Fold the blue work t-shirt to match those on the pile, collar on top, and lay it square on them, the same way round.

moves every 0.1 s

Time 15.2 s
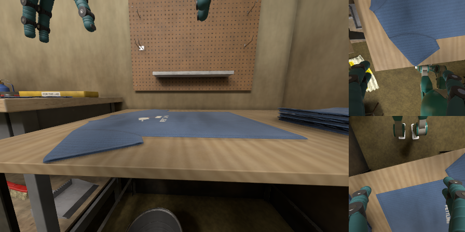C510 R529469292501600499403501525126t500425646i512574647m488574647e598424269 L442466318500600500597499475126t500575645i512426647m488426647e382437283 E514510

hold
R500498500e500502503 L500498500
R500493499e500504507 L500492500e500498502
R500486499e499502509 L500486500501500500500e501494504
R500480500501500500500e498497508 L499480499e501488503
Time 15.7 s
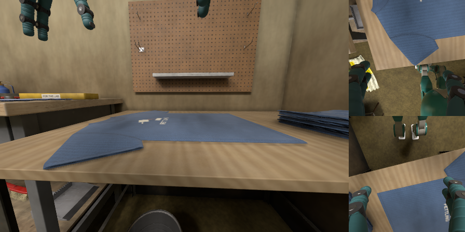C510 R529468291501600500403501525126t500425646i512574647m488574647e598428271 L442465317500600500597500475126t500575645i512426647m488426647e382439284 E514510

R499474500e496492506 L499474499e502483503
R500475499e496489504 L500474499e502482502
R500477499e496487502 L500476499e502482501
R500479499e497486500 L500479499501500500500e501482500
R500481499e498485499 L500481499e500482498
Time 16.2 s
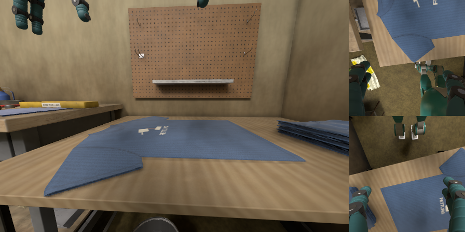C510 R528466289501600501403501525126t500425646i512574647m488574647e596433271 L441463315501600501597500475126t500575645i512426647m488426647e383441283 E514510

R500480500501500499500e497483498 L500480499e500481498
R500480500e497483497 L500480500e500480498
R499480499e498482496 L500480500e500479497
R499478499e497481494 L500478499501500500500e500478496
R500478500e497481493 L500478499e501478496
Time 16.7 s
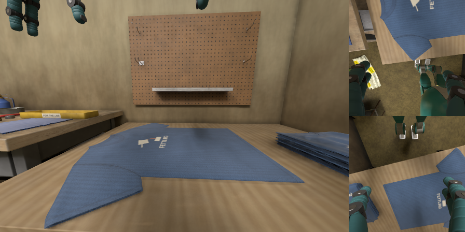C510 R528468287501600502403501525126t500425646i512574647m488574647e594437267 L441465313501600502597500475126t500575645i512426647m488426647e382443280 E514510

R500480500e497482492 L500479499e501479496
R500481500e497482490 L500480500e502479495
R500481500e496484489 L500481501e502480495
R501485501e495488489 L500485502499500500500e504483496
R500491503499500501500e495491487 L501491503e504486495
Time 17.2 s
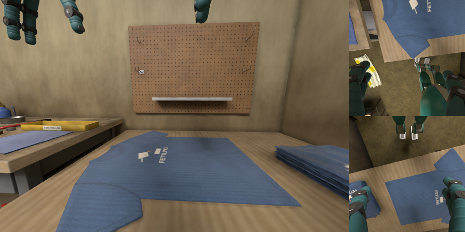C510 R527474286501600501403501525126t500425646i512574647m488574647e591444261 L440471312501600501597499475126t500575645i512426647m488426647e383448276 E514510

R501500504e496501494 L501500504498500500500e504495499
R501504503499500500500e498507501 L501504503
L501505502499500501500
R500497500500500500500 L500497500
hold
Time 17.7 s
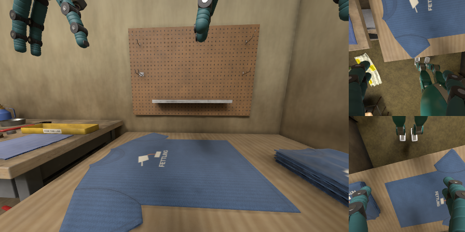C510 R528478287501600499403501525126t500425646i512574647m488574647e590448259 L441475313500600499597500475126t500575645i512426647m488426647e385450276 E514510

hold
E492504
E468516
E436533
E405550
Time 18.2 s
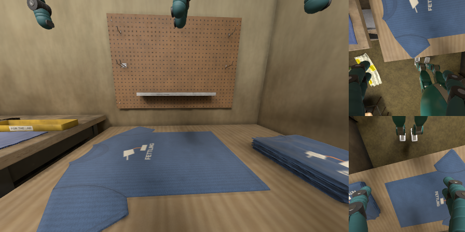C514 R518476290501600499400501509126t500425646i512574647m488574647e584446273 L427473302500600500600500491126t500575645i512426647m488426647e378448257 E505514

E387559
E387559
E406549
E439531
hold
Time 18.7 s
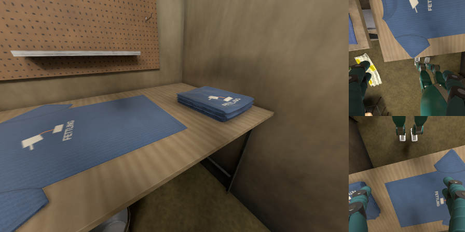C529 R485470291501600500408501460126t500425646i512574647m488574647e551440308 L400467258500600500592500540126t500575645i512426647m488426647e378442195 E476529

hold
hold
hold
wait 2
E501500
E516500
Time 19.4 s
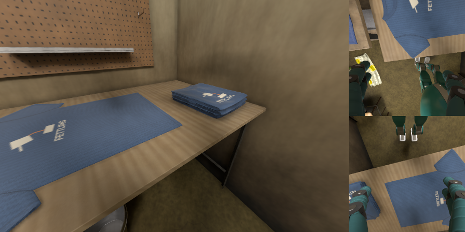C530 R483469291501600500409501458126t500425646i512574647m488574647e549440309 L399467256500600500591500542126t500575645i512426647m488426647e379442192 E475530

E544500
E578500
E605500
E616500
E609500
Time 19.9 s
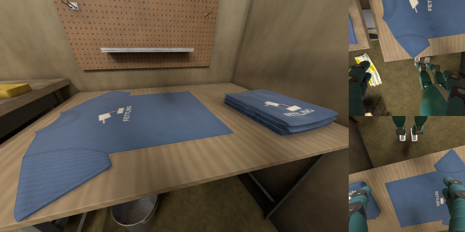C530 R514469292501600499400501503126t500425646i512574647m488574647e580440279 L423466298500600500600500498126t500575645i512426647m488426647e376442250 E501530

E585500
hold
hold
hold
hold
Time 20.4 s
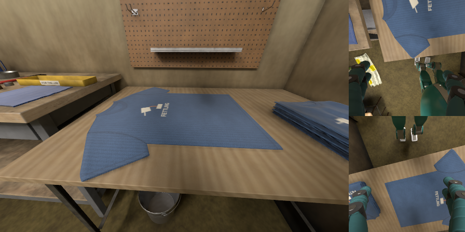C530 R528469287501600499403501526126t500425646i512574647m488574647e590440259 L441466314500600500597500475126t500575645i512426647m488426647e385442278 E515530

hold
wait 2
B502500502
B510503514
B522507532
B533510547
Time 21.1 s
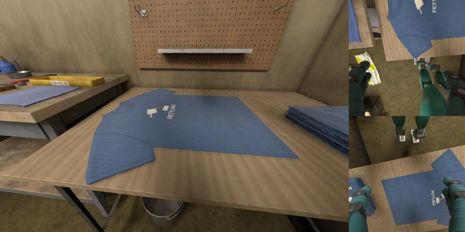C530 R528469287501600500403501526126t500425646i512574647m488574647e591440256 L441466314500600500597500474126t500575645i512426647m488426647e386442279 E515530

B537511552
B533510547
B523507532
B509502513
hold
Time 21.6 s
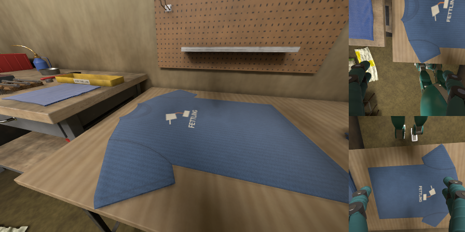C530 R528469287501600499403501526126t500425646i512574647m488574647e590439259 L441467314500600499597499474126t500575645i512426647m488426647e385442277 E515530

hold
hold
hold
hold
hold
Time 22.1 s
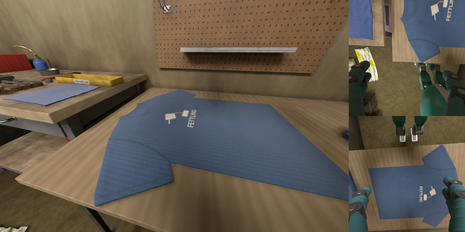C530 R528469287501600499403501526126t500425646i512574647m488574647e590440259 L441467314500600500597500474126t500575645i512426647m488426647e385442278 E515530

hold
hold
hold
E498500
E481500
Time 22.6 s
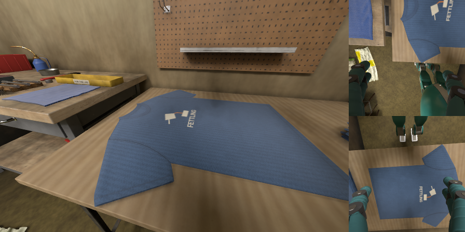C530 R528469287501600499403501525126t500425646i512574647m488574647e590440260 L441466314500600500597500475126t500575645i512426647m488426647e385442277 E515530

E457500
E440500
E445500
hold
hold
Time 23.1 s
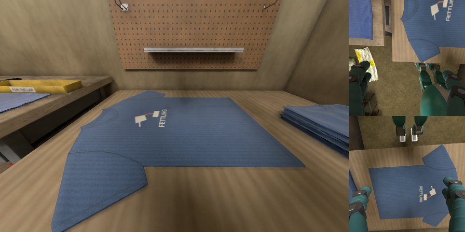C530 R513469292501600499400501501126t500425646i512574647m488574647e580440280 L422466297500600500600500499126t500575645i512426647m488426647e376442248 E501530

hold
hold
hold
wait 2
R503503502500498500500t500507500i500493500m500493500 L500503501500498500500t500492500i500508500m500508500
R507508504500495500500t500512500i500488500m500488500e510500497 L501508503500495500500t500488500i500512500m500512500e499498498
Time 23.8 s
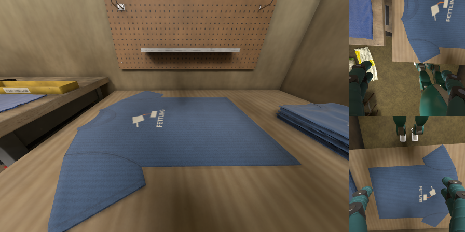C530 R513470293501600499400501498122t500430646i512569647m488569647e580440281 L421467296500600500600500502122t500570646i512431647m488431647e376442247 E500530

R513513506500492500500t500511500i500489500m500489500e516499495 L501514505500492500500t500489500i500511500m500511500e499497496
R517516507500489500500t500509499i500490499m500490499e520499493 L501517506500489500500t500492500i500511500m500511500e499497496
R520521509500486500500t500507500i500489500m500489500e523500491 L501521508500486500500t500493500i500511500m500511500e499498497
R522524511500485500500t500506500i500489500m500489500e524500490 L501524510500485500500t500494500i500511500m500511500e499501499
R523524512500485500500t500506500i500488500m500488500e523506492 L501525510500485500500t500494500i500511500m500511500
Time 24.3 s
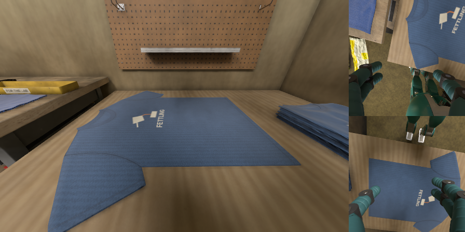C530 R523481298501600499403501475090t500443646i512551647m488551647e590440277 L421478300500600500597500525091t500557646i512449647m488449647e375441245 E500530

R523524512500484500500t500506500i500489500m500489500 L502526510500484500500t500494500i500511500m500511500
R523524512501484500500t500507500i500490500m500490500 L502525510501484500500t500493500i500510500m500510500
R523524511501484500500t500508500i500495500m500495500 L501525510501484500500t500492500i500504500m500504500
R523524511500484500500t500509500i500497500m500497500 L501525509500484500500t500491500i500503500m500503500
R523524512500484500500t500501500i500499500m500499500 L501524509500484500500t500495500i500500499m500500499
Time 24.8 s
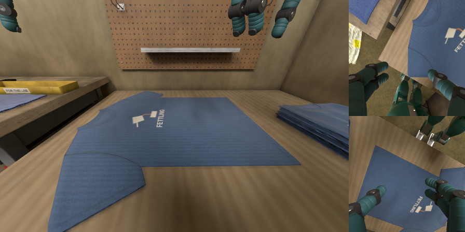C530 R535494304500600499415500447069t500455646i512541647m488541647e601448274 L422492306500600500585500553069t500546646i512459647m488459647e375445248 E500530

R523525512500484500500t500506500i500492499m500492499 L501525510500484500500t500495499i500508499m500508499
R523524511500485500500t500501500i500499500m500499500 L501525510500485500500t500500499i500501500m500501500
R523524511501485500500t500504500 L501525510501485500500t500495499i500504500m500504500
R524524512501484500500 L501525509501484500500t500498500i500498500m500498500
R523525511500484500500t500503500 L501525509500484500500i500498500m500498500
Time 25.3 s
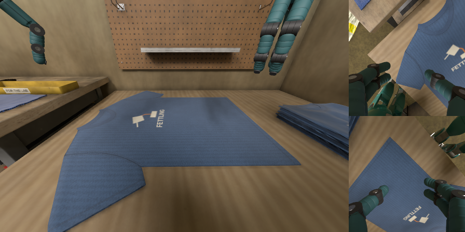C530 R548507310500600500434500424064t500458646i512539647m488539647e609457270 L422506311500600500565500576062t500541645i512462646m488462646e376450251 E500530

R523525511500484499500e511509492 L501525510500484499500
R523524512501484499500 L501525510500484500500
R523523512501484500500 L501525510500485500500
R523525511500484500500 L501525510501485500500
R523524511500484500500 L501526509501484500500
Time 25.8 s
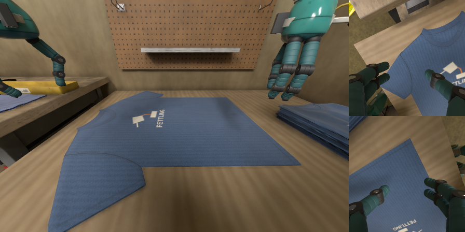C530 R560521316500600500460500408062t500459646i512539647m488539647e615463266 L423520316500600500540500591063t500541645i512461646m488461646e378456255 E500530

R523524512500484500500 L501525509500484500500
R523524512501484500500 L501525510500484500500
R524525511501484500500 L501525510500484500500
R523524511501485500500 L502525509500485500500
R521521510500486500500 L501522509501486500500
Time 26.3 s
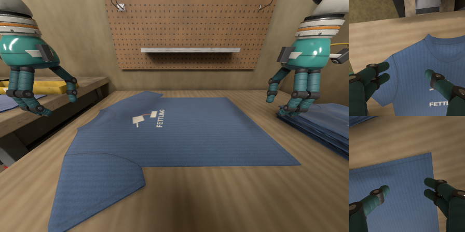C530 R573534322500600500488500401062t500459646i512539647m488539647e618469263 L424534321500600500512501599063t500541645i512461646m488461646e381463260 E500530

R518519509500488500500 L501519508501488500500
R513514507501491500500 L500515505500491500500
R509510504501493499500 L500510504500494500500
R505504502 L500505502
L500502500500499500500
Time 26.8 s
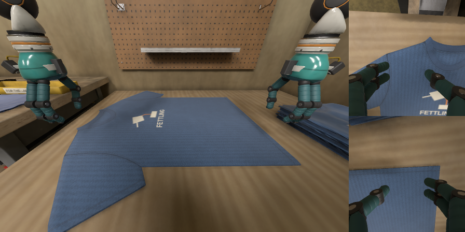C530 R578539325500600500501500400062t500459646i512539647m488539647e619472262 L424540323500600500500500600063t500541645i512461646m488461646e383466262 E500530

hold
hold
R500504500 L500503500
R499507500 L500507500
R499511501 L500511500
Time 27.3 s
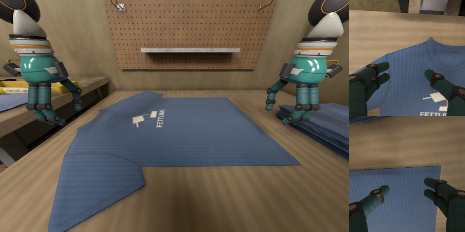C530 R578541325500600500501500400062t500459646i512539647m488539647e619472263 L424542323500600500499500600063t500541645i512461646m488461646e383467262 E500530

R499514501 L500514501
R499518501 L500518501
R499520501 L499520501
R499521500499500500500 L499521500
R499521500 L500520500
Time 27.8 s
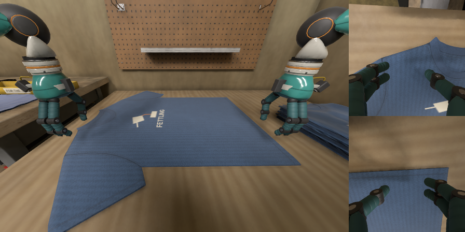C530 R577552325500600499501499400062t500459646i512539647m488539647e617477264 L423552323500600500499500600063t500541645i512461646m488461646e384472263 E500530

R499520501 L499519500
R500517501 L499516501
R499512501 L500512500
R500508500 L500509500
R500504499
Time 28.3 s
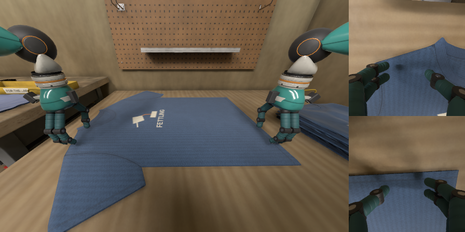C530 R577559325500600499501499400062t500459646i512539647m488539647e616482264 L423559323500600500499500600063t500541645i512461646m488461646e385476264 E500530

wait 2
L500500500
hold
R500501500 L500501500
R500503500 L500503500
R500504500 L500504500
R500504501 L500503500
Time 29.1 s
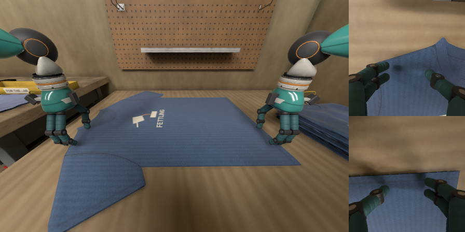C530 R577560325500600499501499400062t500459646i512539647m488539647e616482264 L423560323500600500499500600063t500541645i512461646m488461646e385476264 E500530

R500503501 L500503500
R499503500 L500503500
R499503500 L500503500
R500504500 L500504500
R501504500 L500504500
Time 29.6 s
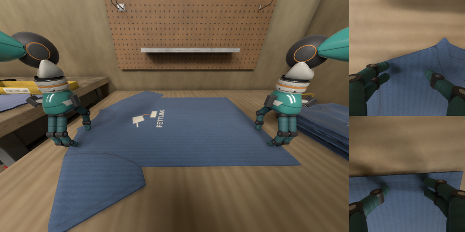C530 R577562325500600500501500400062t500459646i512539647m488539647e615483264 L423562323500600500500500600063t500541645i512461646m488461646e385477264 E500530

R500503500 L500503500
R500503500 L500503500
R501504500 L500504500
R500504499 L500504500
R500504499 L500503501
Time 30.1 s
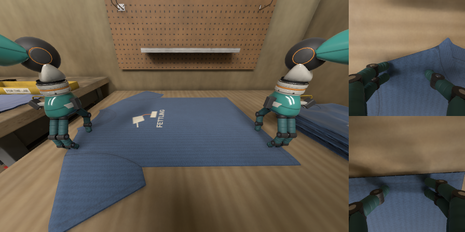C530 R577563325500600499501499400063t500459646i512539647m488539647e615484265 L423563323500600500499500600063t500541645i512461646m488461646e386478264 E500530

L500502501
Rt500500499m500501500
Ri500501500
Lm500500501
Rt500504500i500496500m500496500 Lt500496500i500504500m500504500
Rt500505500i500495500m500495500 Lt500495500i500505500m500505500
L500502500t500495500i500505500
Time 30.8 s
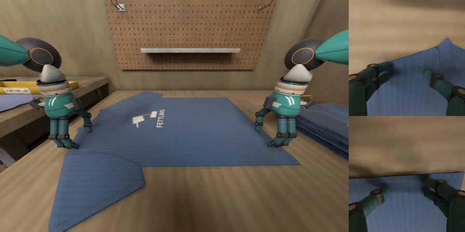C530 R577563325500600499501499400059t500461645i512538646m488538646e615484265 L423564324500600500499500600060t500539645i512463646m488462646e386479264 E500530

Rt500505500i500495500m500495500 Lt500495500i500505500m500505500
R501502501t500505500m500495500 L500502500t500495500i500505500
Ri500495500 L500502500500499500500t500495500i500505500m500505501
R501503500t500505500m500496500 Lt500495500i500505500
Rt500505500i500496500m500496500 L500503500500500500500t500495500i500505500m500504500
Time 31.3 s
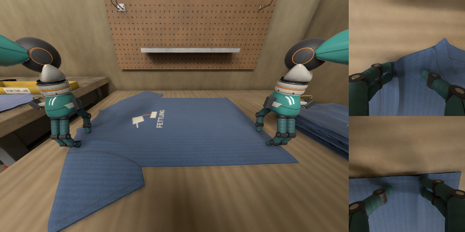C530 R577563325500600499501499400049t500467645i512533646m488533646e615484265 L423563324500600500499500600049t500534646i512469647m488466646e386478264 E500530

Rt500505500i500496501m500496501 Lt500495500i500505500m500505500
Rt500505500i500496501m500496501 Lt500495500i500505500
Rt500505500i500496500m500496500 Lt500495500i500505500m500504500
Rt500505500i500495500m500495500 Lt500495500i500505500m500504500
Rt500505500m500495500 Lt500495500i500505500m500504500
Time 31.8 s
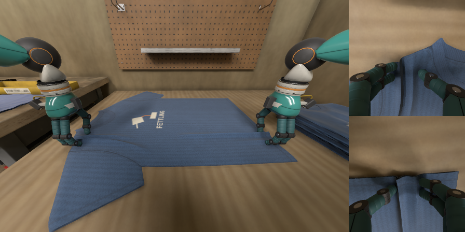C530 R577563325500600499501499400039t500473645i512529646m488529646e615484265 L423563324500600500499500600038t500529646i512476647m488471646e386479264 E500530

Rt500505500i500496500m500495500 L499503499t500495500i500505500m500504501
Rt500505500i500496500m500495500 Lt500495500i500505500m500504501
Rt500505500i500496500 Lt500495500i500505500m500504500
Rt500505500i500496500m500496500 L499503500t500495500i500505500m500505500
Rt500505500i500496500m500496500 Lt500494500i500505500m500505500
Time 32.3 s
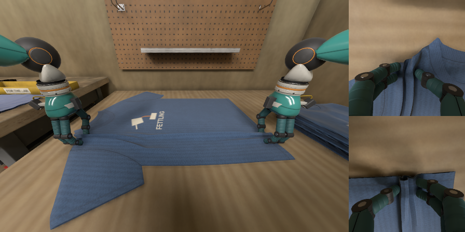C530 R577563325500600500501500400027t500479646i512523646m488524646e615484265 L423563324500600500499500600026t500523646i512482647m488476646e385478264 E500530

Rt500505500i500496501m500496501 Li500505500m500505500
Rt500505500m500496501 Lt500494500i500506500m500504500
Rt500505500i500496500m500495500 Lt500494500i500506500m500504500
Rt500505500i500495500m500494500 Lt500494500i500506500m500504501
Rt500506500i500495500m500494500 Lt500494499i500506499m500504500
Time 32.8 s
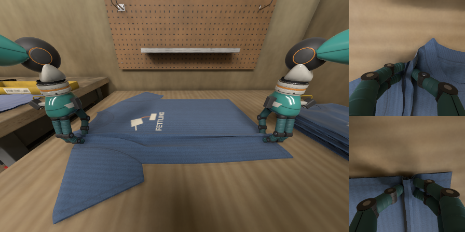C530 R577563325500600500501500400015t500486646i512518646m488518647e615484265 L423563324500600501499499600013t500516646i512489647m488483647e385478264 E500530

Rt500506500i500496500m500495500 Lt500494499i500506499m500505500
Rt500506500i500495500m500494500 Lt500494500i500506500m500505500
Rt500502499i500495500 Lt500499500i500506500m500505500
Ri500495500m500494499 Lt500500499i500507499m500506500
Rt500500499i500495500m500494499 Lt500500499i500503499m500506500
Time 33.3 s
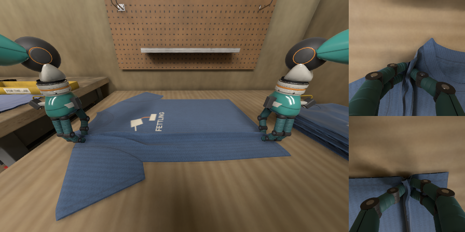C530 R577563326500600500501500400006t500489646i512513647m488512647e615484265 L423563324500600500499500600007t500514646i512493648m488487647e385478264 E500530

Ri500495500m500494500 Lm500507499
Ri500495500m500495500 L499503500m500507499
Ri500495500m500494500 Li500501499m500507499
Ri500494500m500498500 Lt500492497i500507497m500506498
Rt500502499m500499499 Lt500479490i500518491m500515492
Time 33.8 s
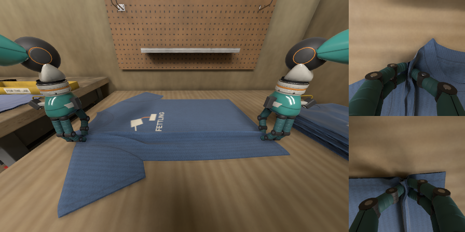C530 R577562325500600500501500400004t500487646i512508647m488508648e615484265 L423563323500600500499500600006t500515646i512493648m488492647e385478264 E500530

R501503501 Lt500469482i500526486m500523487
Rt500514494i500490495m500488495 Lt500466479i500528483m500525485
Rt500526486i500481490m500479490 L499503500
Rt500534478i500475485m500472485
R501503499 Li500528484
R500504499m500474485 L499504500
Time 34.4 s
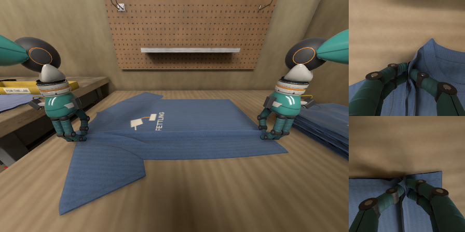C530 R577563325500600500501500400001t500488645i512505646m488506646e615484265 L423563324500600500499500600003t500514645i512494647m488494646e385478264 E500530

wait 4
R501505499
hold
R501504499
L499503499
hold
hold
hold
R501503499
hold
hold
hold
R501504500
hold
L499504500
hold
hold
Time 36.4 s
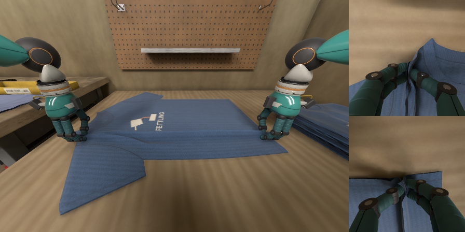C530 R577563326500600500501500400000t500488645i512505646m488506646e615484265 L423564324500600500499500600003t500514645i512494647m488494646e386479264 E500530

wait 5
R501500499 L499500499
R501496499 L499496499
R500490500 L500489500
R500483500 L500482500
R500480499 L500479499
